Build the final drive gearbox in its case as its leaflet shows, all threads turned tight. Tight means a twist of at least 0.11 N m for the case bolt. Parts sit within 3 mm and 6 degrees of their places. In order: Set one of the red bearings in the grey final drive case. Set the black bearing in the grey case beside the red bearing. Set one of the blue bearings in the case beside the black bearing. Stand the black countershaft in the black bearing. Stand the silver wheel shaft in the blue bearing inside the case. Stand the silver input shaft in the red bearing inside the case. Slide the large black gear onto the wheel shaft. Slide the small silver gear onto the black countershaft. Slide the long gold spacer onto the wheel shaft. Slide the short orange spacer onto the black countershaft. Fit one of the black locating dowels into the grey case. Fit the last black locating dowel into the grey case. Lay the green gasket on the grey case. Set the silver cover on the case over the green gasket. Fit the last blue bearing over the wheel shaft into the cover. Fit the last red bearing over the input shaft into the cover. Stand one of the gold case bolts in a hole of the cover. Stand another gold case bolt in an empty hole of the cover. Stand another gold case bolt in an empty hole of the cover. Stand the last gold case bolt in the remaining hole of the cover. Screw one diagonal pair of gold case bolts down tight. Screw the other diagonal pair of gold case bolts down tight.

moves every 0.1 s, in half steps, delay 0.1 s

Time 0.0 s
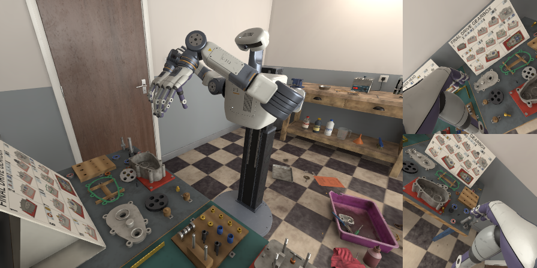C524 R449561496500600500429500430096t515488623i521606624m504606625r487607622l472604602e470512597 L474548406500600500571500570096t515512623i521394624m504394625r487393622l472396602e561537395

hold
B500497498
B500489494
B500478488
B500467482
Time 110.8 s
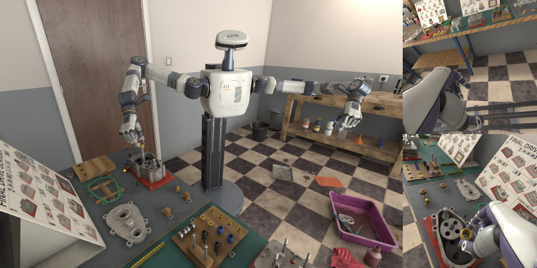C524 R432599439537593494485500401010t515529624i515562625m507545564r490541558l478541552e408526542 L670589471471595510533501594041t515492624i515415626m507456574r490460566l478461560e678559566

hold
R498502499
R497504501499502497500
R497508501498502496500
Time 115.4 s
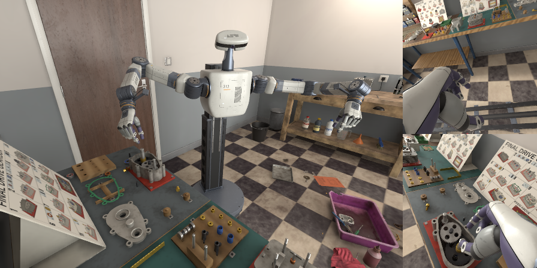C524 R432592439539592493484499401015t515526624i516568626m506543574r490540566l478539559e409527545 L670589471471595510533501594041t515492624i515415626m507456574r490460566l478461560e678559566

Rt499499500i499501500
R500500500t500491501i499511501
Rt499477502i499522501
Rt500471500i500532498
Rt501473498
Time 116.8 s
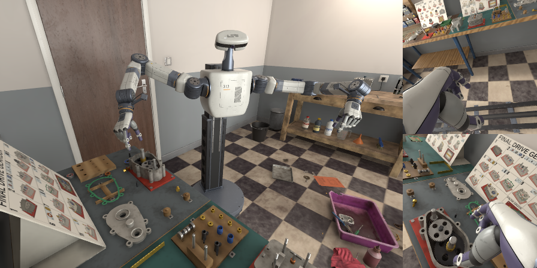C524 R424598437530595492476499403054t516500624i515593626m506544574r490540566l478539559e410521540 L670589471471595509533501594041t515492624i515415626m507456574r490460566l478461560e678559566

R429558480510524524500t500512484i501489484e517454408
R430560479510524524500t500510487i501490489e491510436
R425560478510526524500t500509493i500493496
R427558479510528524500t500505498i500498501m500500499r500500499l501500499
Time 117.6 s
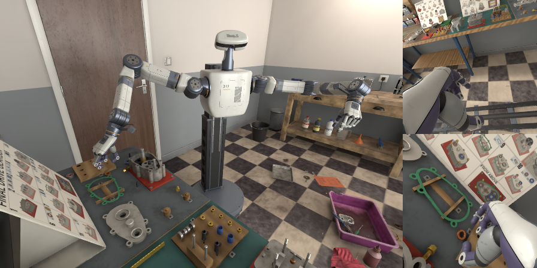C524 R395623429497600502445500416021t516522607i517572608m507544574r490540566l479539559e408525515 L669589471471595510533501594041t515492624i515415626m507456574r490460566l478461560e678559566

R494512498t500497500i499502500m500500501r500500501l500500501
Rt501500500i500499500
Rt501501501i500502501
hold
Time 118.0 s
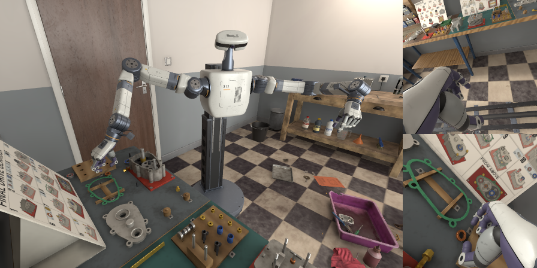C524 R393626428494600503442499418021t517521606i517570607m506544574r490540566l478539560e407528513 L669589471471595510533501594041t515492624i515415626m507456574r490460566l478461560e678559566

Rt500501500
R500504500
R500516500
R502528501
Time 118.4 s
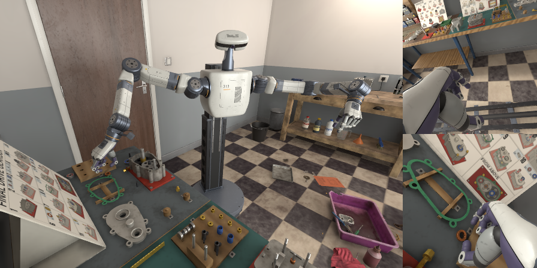C524 R393627428494600503442499418020t517522607i517572608m506544574r490540566l478539560e407528513 L670589471471595510533501594041t515492624i515415626m507456574r490460566l478461560e678559566

R502534501
R500528500
R500522500
R500514500502500501500
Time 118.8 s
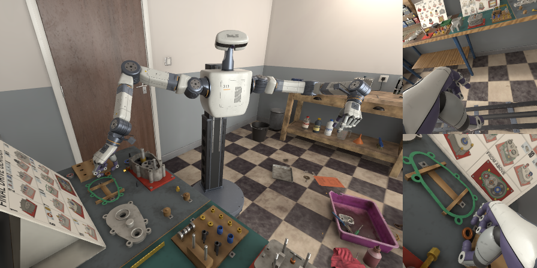C524 R393633428494600503442500418020t517522606i517572608m506544574r490540566l478539560e407531511 L670589471471595510533501594041t515492624i515415626m507456574r490460566l478461560e678559566

hold
R502504501
hold
hold
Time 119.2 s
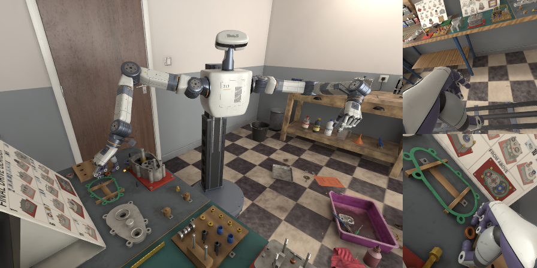C524 R393634429494600504442499418020t517522606i517572607m506544574r490540566l478539560e406532510 L670589471471595509533501594041t515492624i515415626m507456574r490460566l478461560e678559566

Rt500505500i500495500
hold
R500504500501500498500
Ri500496501
Ri500496501
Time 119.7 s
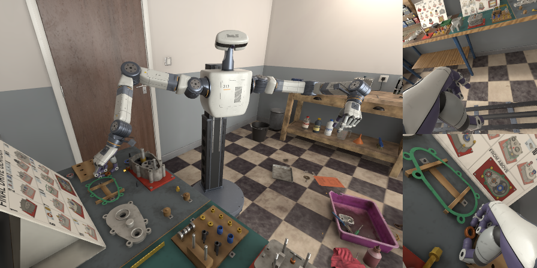C524 R393634428494600504442500418014t517527606i517567607m506544574r490540566l478539560e406532510 L670589471471595510533501594041t515492624i515415626m507456574r490460566l478461560e678559566

Rt500502500i500496501
Rt501503500i501495501
Rt500504500i500498500
Rt500501499m500500499r500500499
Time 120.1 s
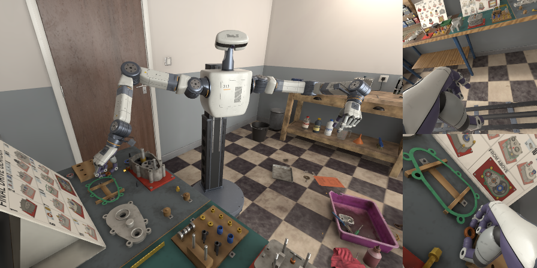C524 R393634428494600504442500418010t517529607i518564608m506544574r490540566l478539560e406532510 L670589471471595509533501594041t515492624i515415626m507456574r490460566l478461560e678559566

Rt500502498i500497498m500500497r500500497l501500497
R502498501500498500500
R504480501500496500500t501503499i501496499m500500497r500500497
R512460501500490500500t500503499m500500497r500500497l501500498
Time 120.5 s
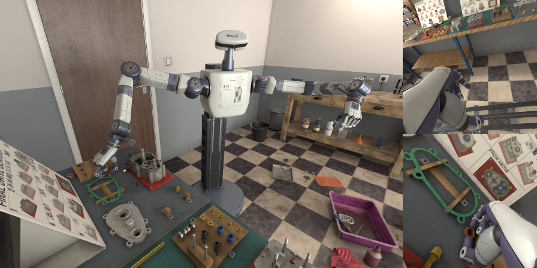C524 R394634429494600504443500418009t517529606i518564607m506544572r490540563l479539557e407532510 L669589471471595510533501594041t515492624i515415626m507456574r490460566l478461560e678559566

R529440500500480500500m500500497l500500498
R550432501500470500500m500500497r500500497l500500498
R568428500500464500500m500500497r500500497l500500498
R580430499500460500500
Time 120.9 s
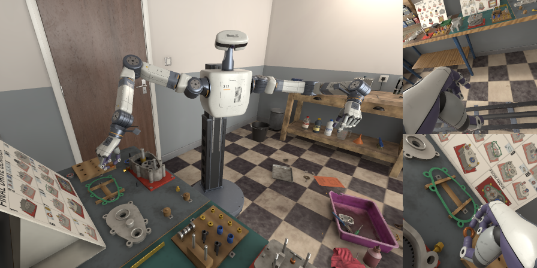C524 R401621429493600503457500410009t518530606i518564608m506544568r490540560l479539555e408525515 L670589471471595510533501594041t515492624i515415626m507456574r490460566l478461560e678559566

R589432498500458500500m500500497r500501498l500501498
R593438498501458498500
R596442498501458498500
R598454499500460500500i500495498m500501499r500502499l500501499
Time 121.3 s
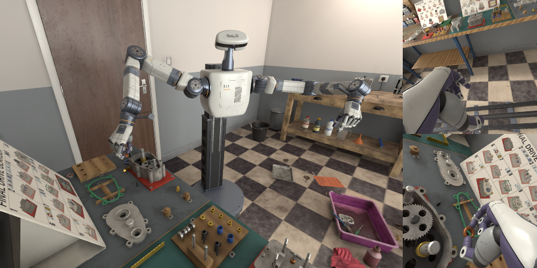C524 R422606429492600501489500401009t518530606i518564608m506544565r490541558l478540553e414511519 L670589471471595510533501594041t515492624i515415626m507456574r490460566l478461560e678559566

R598478499500462500500
R589506501501462498500
R563538500499466497500
R534556499499472497500
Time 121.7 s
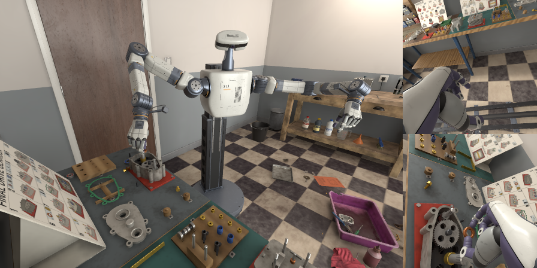C524 R439604429492600499513500401009t518530607i518563608m506545564r490542557l478541552e415510518 L670589471471595510533501594041t515492624i515415626m507456574r490460566l478461560e678559566

R514556500501480498500
R504544501500488500500
R500524500
hold
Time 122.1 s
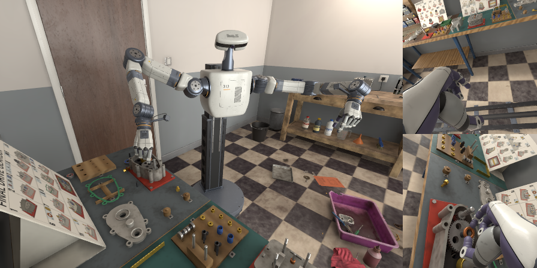C524 R442615429493600498526500403009t518530607i518563608m506545564r490542557l478541552e412516513 L669589471471595510533501594041t515492624i515415626m507456574r490460566l478461560e678559566

R500498500500500500500
hold
R500500500
R499502502501500498500
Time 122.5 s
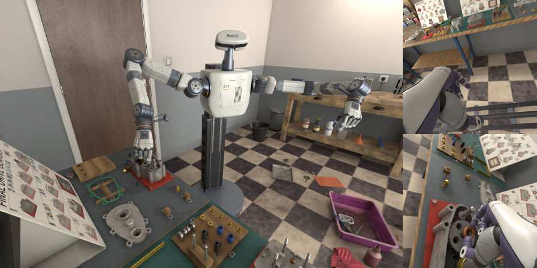C524 R442615429493600498526500403009t518530607i518563608m506545564r490542557l478541552e412517513 L670589471471595510533501594041t515492624i515415626m507456574r490460566l478461560e678559566

R499500502507500497500
R498500499511500495500
R499500497512500493500
R498500496512500493500e512486482
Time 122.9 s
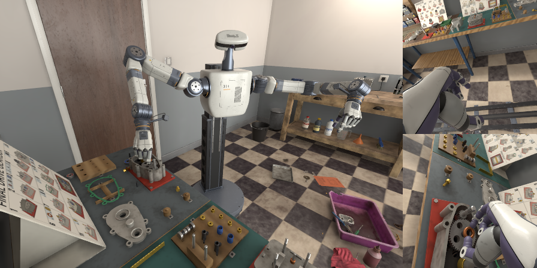C524 R442615429496600503526504404009t518530607i518563608m506545564r490542557l478541552e414514510 L670589471471595510533501594041t515492624i515415626m507456574r490460566l478461560e678559566

R497498498511500495500
R500500500511500495500
R502504501
R500510500e497506493
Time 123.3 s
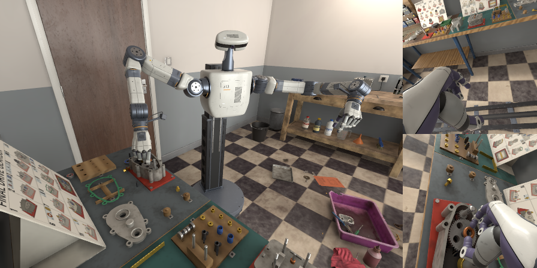C524 R442615429499599511526511404009t518530607i518563608m506545564r490542557l478541552e414514508 L670589471471595510533501594041t515492624i515415626m507456574r490460566l478461560e678559566

R500516500501500498500e500502490
R502516501e501504488
R500516500500500500500
R500510500
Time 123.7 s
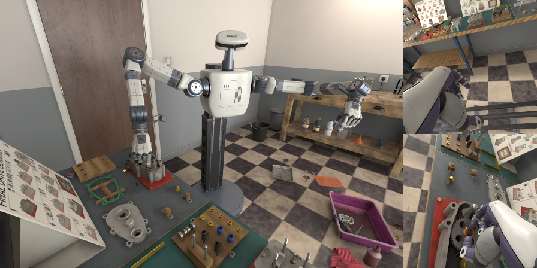C524 R442618429500599511527511404009t518530607i518563608m506545564r490542557l478541552e414515507 L670589471471595510533501594041t515492624i515415626m507456574r490460566l478461560e678559566

hold
hold
R500500500t499502499i501496498
Rt500501499i501498499
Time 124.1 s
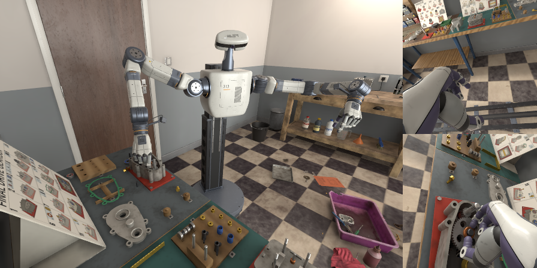C524 R442619429500599511527511404009t518530607i518563608m506545564r490542557l478541552e414515506 L670589471471595510533501594041t515492624i515415626m507456574r490460566l478461560e678559566

Rt500499500i500501500
Rt500497500i499503500
Rt500495501i499505500
Rt500496500m500500501r500500501l500500501
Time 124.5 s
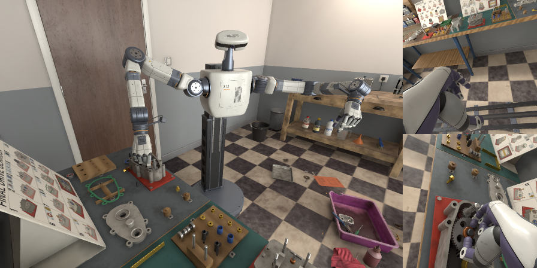C524 R442619429500599511527511404012t517528607i517565608m506545564r490542557l478541552e414515505 L670589471471595510533501594041t515492624i515415626m507456574r490460566l478461560e678559566

Rt500498500m500499505r500499504l500500503
Rm500499507l500499503
hold
Rm500500504r500500502l500500502
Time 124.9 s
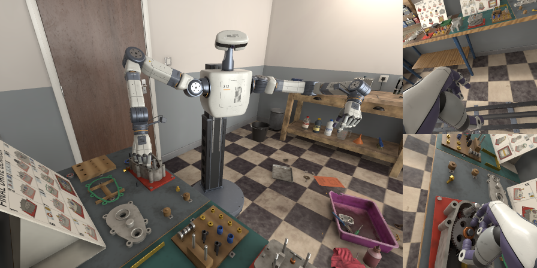C524 R442619429500599511527511404016t517525607i517568608m506544570r490541561l478541555e414515506 L670589471471595510533501594041t515492624i515415626m507456574r490460566l478461560e678559566

Rr500500502l500500502
R500492500m500500501
R500480500r500499502
R500464500l501500501
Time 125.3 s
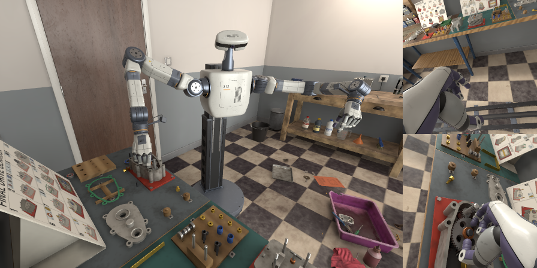C524 R442617429500599511527511404016t517525607i517569608m506544572r490541563l478540557e414515507 L670589471471595510533501594041t515492624i515415626m507456574r490460566l478461560e678559566

R500450500m500500501r500499502l501499502
R500442500m500500502r500500502l501499502
R500440500
R500458500l500500501
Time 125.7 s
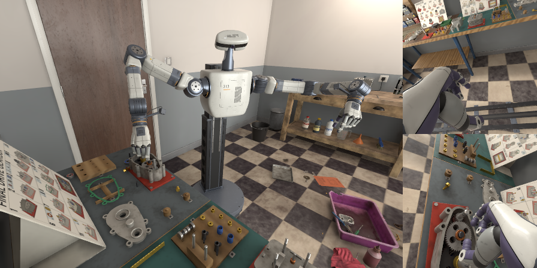C524 R442607429499599511527511404016t517525607i517569608m506544574r491540565l479539559e414513511 L670589471471595509533501594041t515492624i515415626m507456574r490460566l478461560e678559566

R500480500l500500501
hold
hold
hold
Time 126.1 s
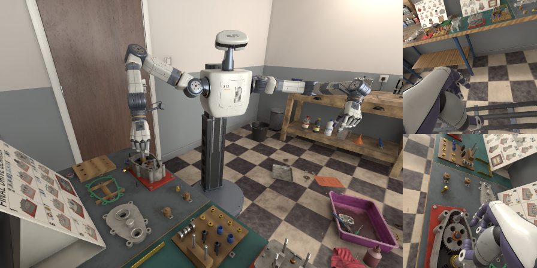C524 R442603429499599511527511404016t517525607i517569608m506544574r491540566l479539560e414511515 L670589471471595510533501594041t515492624i515415626m507456574r490460566l478461560e678559566

Rt500499502i500502503
Rt500493510i498511512
Rt502479517i498525517
Rt499470514i499531511
Rt500472506i500521504
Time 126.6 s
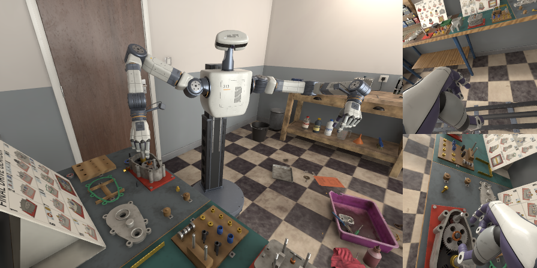C524 R442603429500599511527511404040t519511621i515588624m506544574r491540566l479539560e414512515 L670589471471595510533501594041t515492624i515415626m507456574r490460566l478461560e678559566

Rt498484500
Rt498494499i500504499
Rt497497499
hold
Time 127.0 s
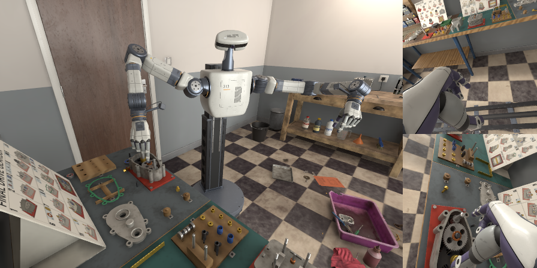C524 R442603429500599511527511404070t516489623i515605624m506544574r491540566l479539560e414512514 L670589471471595510533501594041t515492624i515415626m507456574r490460566l478461560e678559566

Rt499498500
hold
hold
R497480493498498499500t500503501i500496501
R492464483497496501500t500513502i500482502
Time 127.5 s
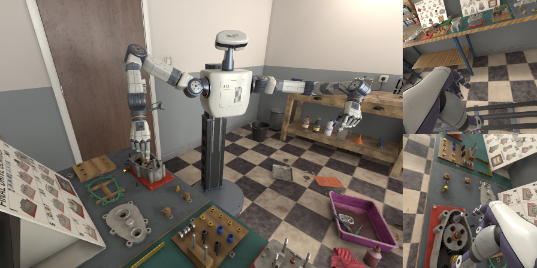C524 R442603429500599511527511404072t515487623i515606624m506544574r491540566l479539560e414512514 L670589471471595510533501594041t515492624i515415626m507456574r490460566l478461560e678559566

R482478456496492499500t500513501
R471506429493486500500t500512500i500487500
R467536417491482499500t500509500i500489500
R469554425491484499500t500512500i500488500
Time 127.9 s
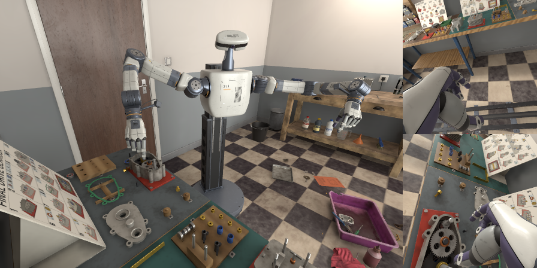C524 R439600420499600507533507406050t515501624i515588625m506544574r491540566l479539560e411519512 L670589471471595509533501594041t515492624i515415626m507456574r490460566l478461560e678559566

R479564449491486499500t500513500i500488500
R488564472493488500500t500511500i500488500
R496558488493490500500t500510500i500488500
R499546494496492499500t500509500i500489500
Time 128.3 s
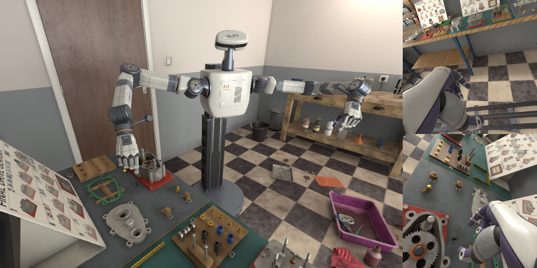C524 R434612409500600502543502410029t515515625i515573625m506544574r491540566l479539560e407535504 L669589471471595510533501594041t515492624i515415626m507456574r490460566l478461560e678559566

R498528499497496501500t500509500i500494500
Rt500510500i500497500
R499500502t501506499i501492498m500500499l500500499
Rt500504500i500499500m500500501l500499500
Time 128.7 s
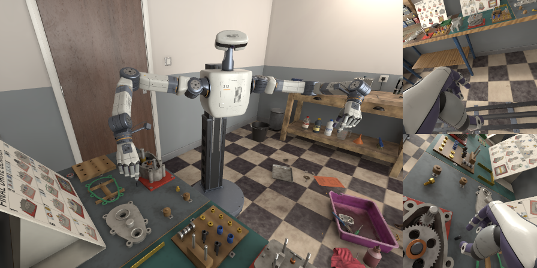C524 R434619408500600500546500411013t515526625i515564626m506544574r491540566l479539560e407538502 L669589471471595510533501594041t515492624i515415626m507456574r490460566l478461560e678559566

R500502500t501506498i501494498m500500499l500500499
R500514500t500502500i499503501m500500501l500500501
R500526500
R500532500
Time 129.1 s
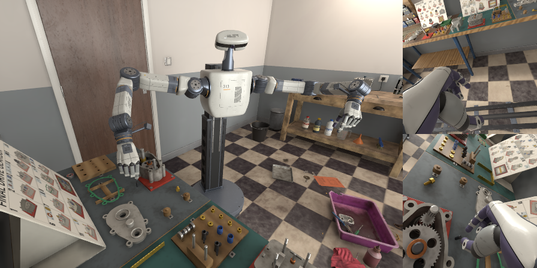C524 R434619408500600500546500411004t515532623i516559624m506544574r491540566l479539559e407538502 L670589471471595510533501594041t515492624i515415626m507456574r490460566l478461560e678559566

R500528500
R500522500i500501500
R500516500
hold
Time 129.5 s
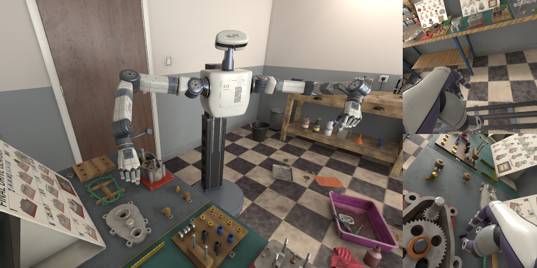C524 R434625408500600500546500411007t515531624i515562626m506544575r491540566l478539560e407541500 L670589471471595510533501594041t515492624i515415626m507456574r490460566l478461560e678559566

R500504500
hold
hold
Rt500504500i501494500
hold
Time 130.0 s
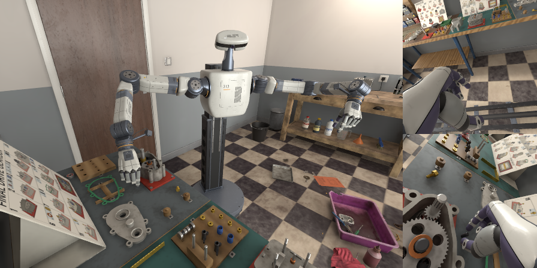C524 R434626408500600500546500411006t515532624i516562626m506544575r491540566l478539560e407541500 L670589471471595510533501594041t515492624i515415626m507456574r490460566l478461560e678559566

Rt500504500i501494500
Rt500504500i501494500
Rt500504500i501494500
Rt499500500i500496499
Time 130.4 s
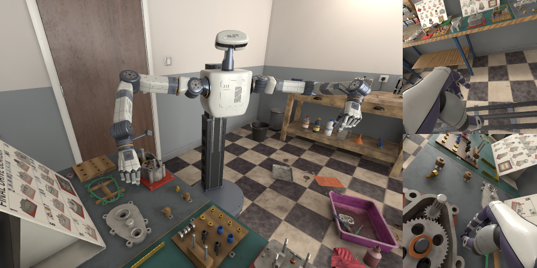C524 R434626408500600500546500411000t515535624i517556626m506544575r491540566l478539560e407541500 L670589471471595510533501594041t515492624i515415626m507456574r490460566l478461560e678559566

Rt500504498i500494497m500500498r500500499l500500499
Rt501507497i501493496m500500497r500500497l501500497
R500498500t502510497i501496498m500500497
R500484500500504500500m500500497r499500497l501501497
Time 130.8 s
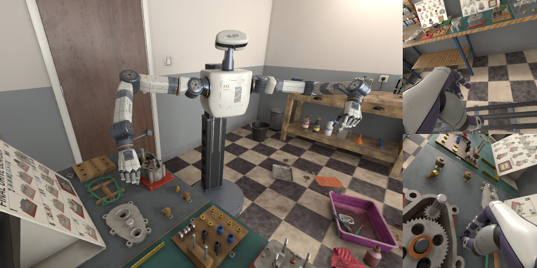C524 R434626408500600500546500411000t515535624i516553626m506544572r491541564l479539558e407541500 L670589471471595510533501594041t515492624i515415626m507456574r490460566l478461560e678559566

R499466502500512500500t501508498m500500497r499500497l501500497
R498450506500524500500t501506498i501493497m500500497
R499438512500536500500m500500497r500500497l500500498e514422515
R496432527500548500500
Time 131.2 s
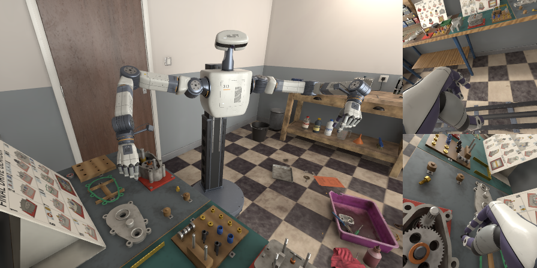C524 R433619409500600500535500406000t515536624i517555626m506544569r490540561l479539555e408536502 L669589471471595510533501594041t515492624i515415626m507456574r490460566l478461560e678559566

R493434542500554500500m500500497r500501498l500501498e556354510
R494452554501550498500e558376515
R496474558501544498500e534428528
R493498546501534498500m500501498r500501499l500501499e502484533
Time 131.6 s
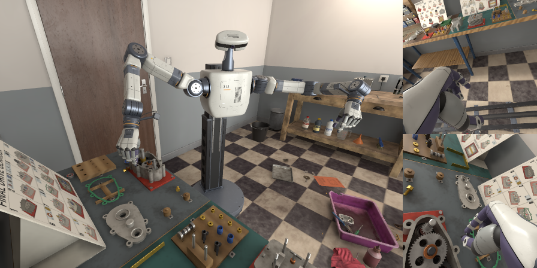C524 R432607418499600500500500400000t515536624i516554625m507544566r490541558l479540553e417511505 L670590471471595510533501594041t515492624i515415626m507456574r490460566l478461560e678559566

R492514529500526500500e486514524
R494516513500514500500
R501508503
hold
